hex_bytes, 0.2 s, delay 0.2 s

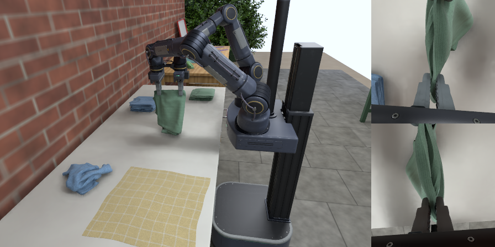R -36 432 1198, 0 100 -1, 17 1 98, 8. L -152 434 1217, 2 99 10, -17 11 -98, 8. Base. Camera 1457, -1 46 89, 100 3 0

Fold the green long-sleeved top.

74D8C37CF7957EA7FEFFF8BD7387E18447FE7FEFFA800800800
